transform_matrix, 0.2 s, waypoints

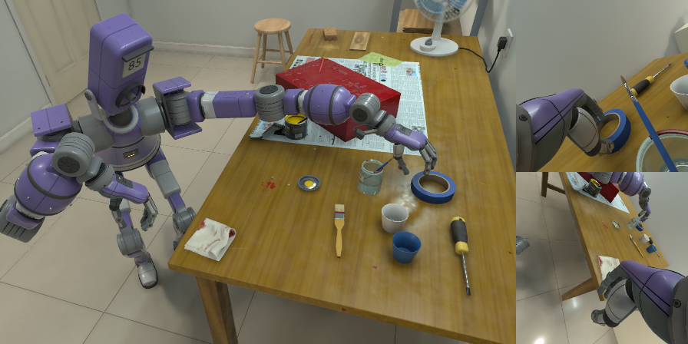R 562 -71 102, 11 -22 -97, 13 97 -20, 31, tips 15 24 124, 21 70 126, 4 70 125, -12 70 122. L 724 670 59, 32 17 -93, -78 -52 -36, 38, tips 15 -20 125, 21 -73 125, 4 -73 125, -12 -74 122. Camera 1293 -64 767, -71 32 -63, 45 89 -6
right matrix: -0.985 0.129 0.112 0.562 0.102 0.970 -0.219 -0.071 -0.137 -0.204 -0.969 0.102; gripper: 0.031; thumb: 0.015 0.024 0.124; index: 0.021 0.070 0.126; middle: 0.004 0.070 0.125; ring: -0.012 0.070 0.122
left matrix: 0.541 -0.777 0.322 0.724 -0.840 -0.516 0.167 0.670 0.037 -0.361 -0.932 0.059; gripper: 0.038; thumb: 0.015 -0.020 0.125; index: 0.021 -0.073 0.125; middle: 0.004 -0.073 0.125; ring: -0.012 -0.074 0.122

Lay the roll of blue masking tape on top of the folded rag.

right gripper: 0.032; index: 0.021 0.071 0.126; middle: 0.004 0.071 0.125; ring: -0.013 0.071 0.122
left matrix: 0.542 -0.776 0.322 0.726 -0.840 -0.516 0.167 0.671 0.037 -0.361 -0.932 0.040
